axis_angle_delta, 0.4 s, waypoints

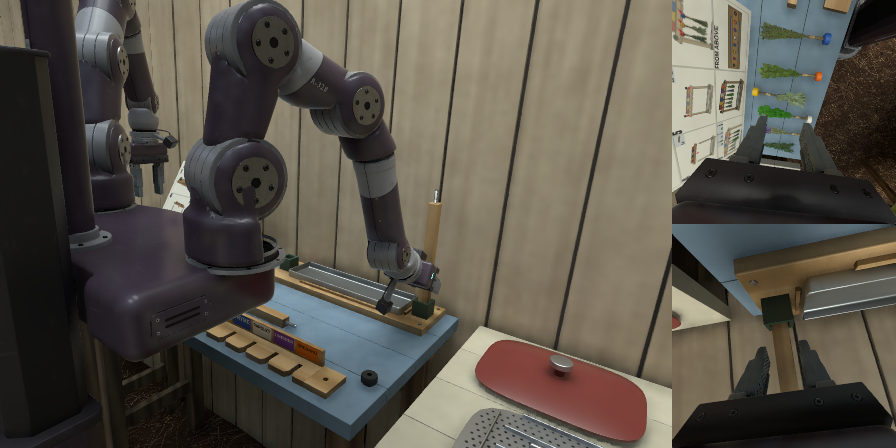R 526 -268 917, 84 1 -54, -1 100 0, 42. L 295 420 1050, 0 -1 -100, -100 0 0, 46. Base. Camera -296 -601 1277, 79 56 -26, 59 -81 5

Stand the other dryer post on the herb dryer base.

right position: -1.4 0.0 0.6; rotation: -0.56 0.82 -0.11 0.1
left position: 0.0 0.0 0.0
base: 0.0 0.0 0.0
